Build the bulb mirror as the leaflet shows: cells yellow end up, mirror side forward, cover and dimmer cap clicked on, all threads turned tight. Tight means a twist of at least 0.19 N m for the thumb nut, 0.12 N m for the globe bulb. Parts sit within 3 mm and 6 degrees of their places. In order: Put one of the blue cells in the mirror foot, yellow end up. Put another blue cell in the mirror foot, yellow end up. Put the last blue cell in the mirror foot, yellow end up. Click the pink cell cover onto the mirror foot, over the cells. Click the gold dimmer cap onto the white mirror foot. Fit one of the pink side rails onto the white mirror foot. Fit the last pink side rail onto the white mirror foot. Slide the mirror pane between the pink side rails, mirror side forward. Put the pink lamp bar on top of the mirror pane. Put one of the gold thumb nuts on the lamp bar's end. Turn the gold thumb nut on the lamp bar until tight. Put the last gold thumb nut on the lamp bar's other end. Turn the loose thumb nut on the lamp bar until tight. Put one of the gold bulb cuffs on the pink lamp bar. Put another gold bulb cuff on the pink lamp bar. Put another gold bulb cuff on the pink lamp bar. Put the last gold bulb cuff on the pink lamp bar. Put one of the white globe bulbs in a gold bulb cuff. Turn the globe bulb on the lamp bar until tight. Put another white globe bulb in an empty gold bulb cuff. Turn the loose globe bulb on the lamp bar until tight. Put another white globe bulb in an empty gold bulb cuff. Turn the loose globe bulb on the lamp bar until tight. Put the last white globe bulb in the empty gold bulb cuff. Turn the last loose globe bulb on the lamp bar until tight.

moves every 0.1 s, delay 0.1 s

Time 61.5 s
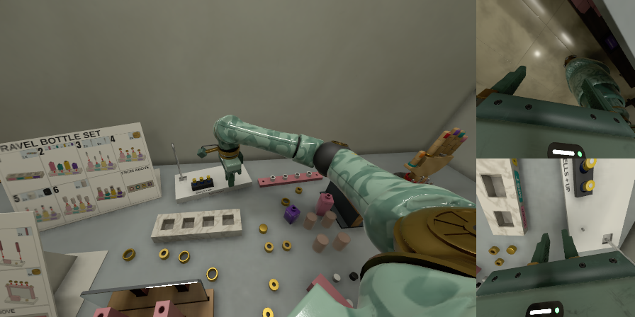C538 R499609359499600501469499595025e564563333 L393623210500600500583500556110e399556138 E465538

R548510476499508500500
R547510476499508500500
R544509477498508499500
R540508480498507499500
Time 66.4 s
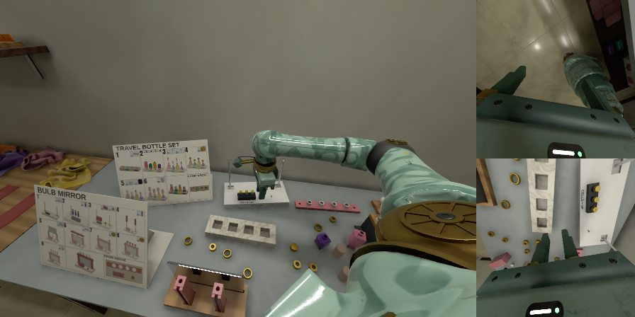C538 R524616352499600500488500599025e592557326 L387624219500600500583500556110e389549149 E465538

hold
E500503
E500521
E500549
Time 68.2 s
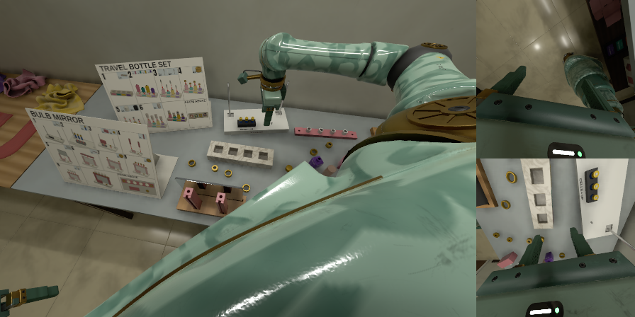C560 R530607359502600497504503600056e594548332 L387616226500600500583500556110e389542156 E465560

R543485502493534494500
R544485502493535493500
R545485502493535491500
R545485503494534489500
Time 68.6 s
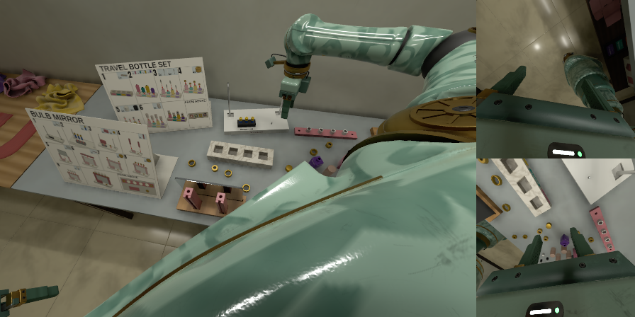C560 R549601359506599485552510585056e603540327 L387616226500600500583500556110e389542156 E465560

R544486501494534488500
R543488497495533488500
R538497485496528490500
R531507471496522492500
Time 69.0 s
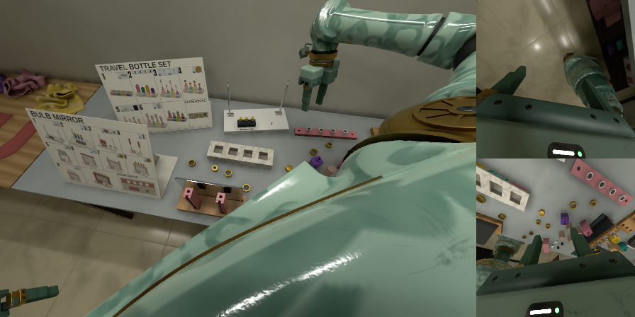C560 R567595358511596473588504548056e609534322 L387616226500600500583500557110e389542156 E465560

R519516460497513495500
R508523455
R503526453
R502526453
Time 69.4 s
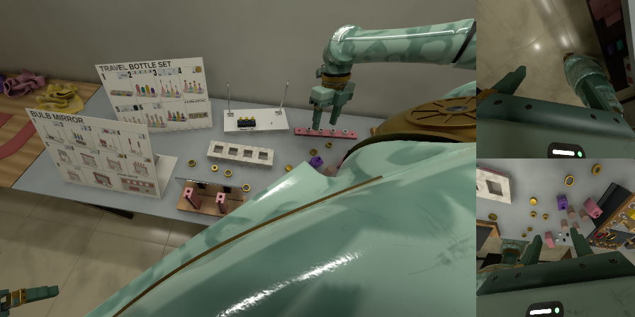C560 R574604341512594468594500533056e616527313 L387616226500600500583500557110e389542156 E465560

R502526453
R502527452
R501526453500500501500e505498492
R501526453
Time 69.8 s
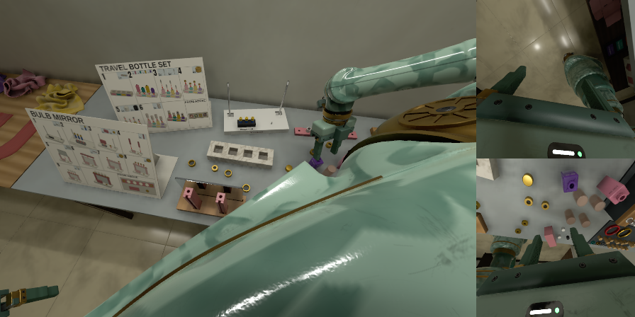C560 R575616321512594468594499534056e619523309 L387616226500600500583500557110e389542156 E465560

R501526453
R502526453
R502525454
R502525453499500501500
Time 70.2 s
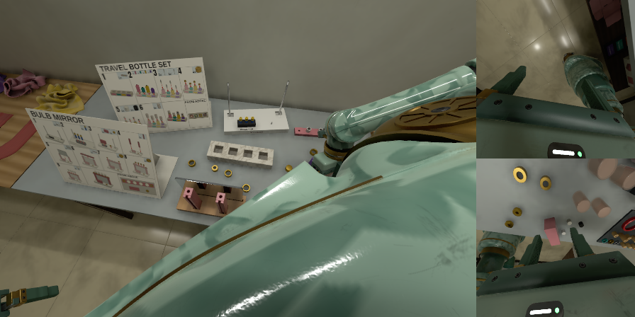C560 R576628300512594468594499534056e619524308 L387616226500600500583500556110e389542156 E465560

R502523456
R502521462
R501515472
R500510481
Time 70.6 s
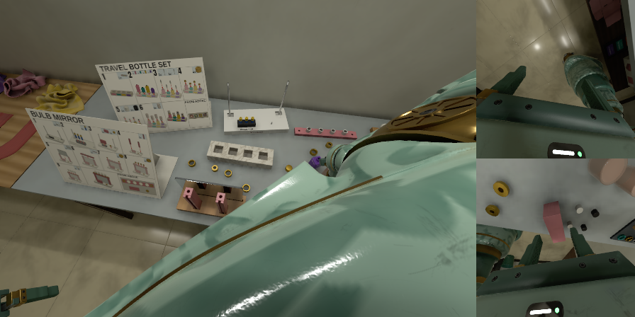C560 R576639283512594468594500534056e617532313 L387616226500600500583500556110e389542156 E465560

R500504491
hold
R500500500
hold
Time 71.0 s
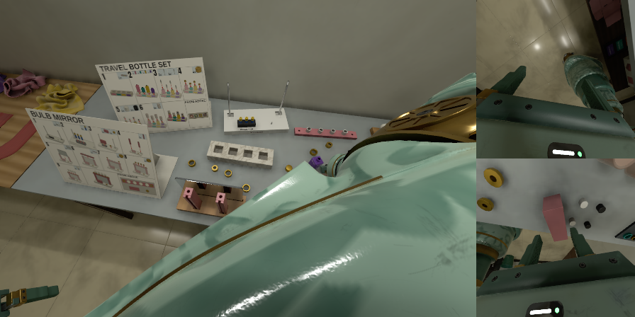C560 R576640279512594468594500534056e616535314 L387616226500600500583500557110e389542156 E465560

hold
hold
R502508502
R504516503
R505519500
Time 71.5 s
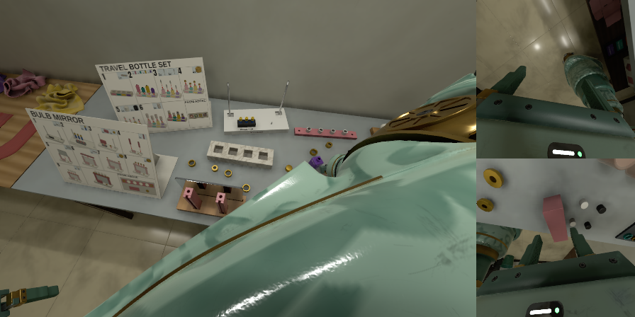C560 R577642279511594468594500534056e615536314 L387616226500600500583500556110e389542156 E465560

R504518496
R503516494
R502513495
R501507497
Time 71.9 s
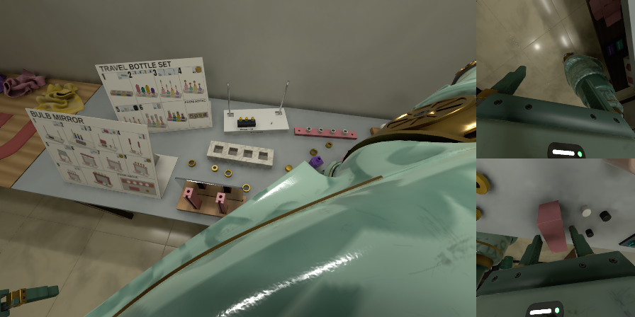C560 R578650278511594468594500534056e613542316 L387616226500600500583500556110e389542156 E465560

hold
hold
R500499500500500500460
R500500500500500500460
